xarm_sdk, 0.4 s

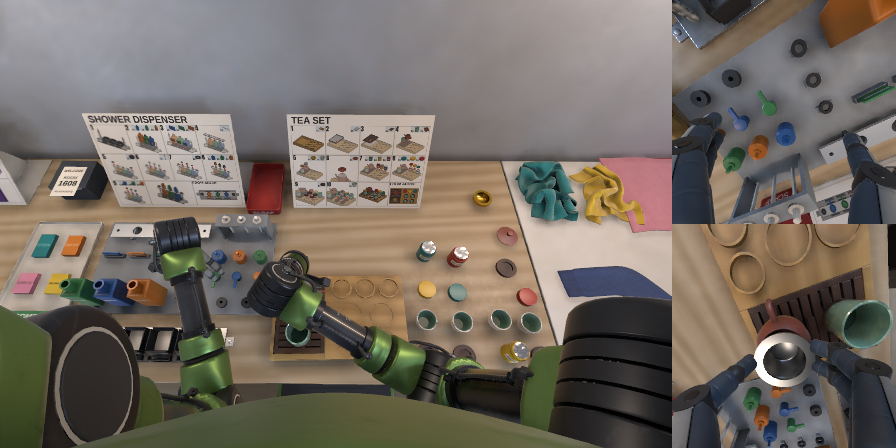R 322 94 931, 0 0 -100, -97 22 0, 56, tips 0 -37 145, 12 35 146, -12 36 147. L 403 372 917, 0 0 -100, 57 82 0, 126, tips 0 75 145, 12 -74 146, -12 -74 146. Base. Head 0 62. Camera 96 1 1694, 47 0 -88, 0 -100 0
right.set_servo_cartesian([322.2, 94.0, 930.5, -179.8, -0.1, -103.0])
right.set_gripper_position(377)
right.move_thumb(0.0, -37.4, 144.7)
right.move_index(11.5, 35.0, 146.5)
right.move_middle(-11.5, 36.5, 146.6)
left.set_servo_cartesian([402.9, 371.8, 916.9, 179.9, 0.1, 145.0])
left.set_gripper_position(850)
left.move_thumb(0.0, 75.3, 145.3)
left.move_index(11.5, -74.3, 146.4)
left.move_middle(-11.5, -74.3, 146.4)
base.move(0.0, 0.0, 0.0)
head.move(-0.1, 62.0)

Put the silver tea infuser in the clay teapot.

right.set_servo_cartesian([322.3, 93.7, 906.0, -179.8, 0.0, -103.0])
right.set_gripper_position(277)
right.move_thumb(0.0, -14.0, 139.2)
right.move_index(11.5, 15.8, 142.5)
right.move_middle(-11.5, 14.7, 142.4)
left.set_servo_cartesian([402.8, 372.0, 916.8, 179.8, 0.1, 145.0])
left.move_thumb(0.0, 76.1, 145.1)
left.move_index(11.5, -74.2, 146.5)
left.move_middle(-11.5, -74.2, 146.5)
base.move(0.1, -0.1, 0.0)
head.move(-0.1, 61.9)
